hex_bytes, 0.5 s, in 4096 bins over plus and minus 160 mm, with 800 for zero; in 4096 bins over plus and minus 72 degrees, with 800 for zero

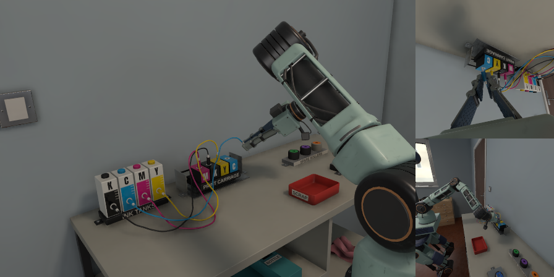R 117 356 1051, -73 60 33, -21 26 -94, 10. Base. Camera 496, -2 30 95, 100 6 0

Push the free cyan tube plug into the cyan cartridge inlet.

6C97AAA1D9586129F7FF2800800800
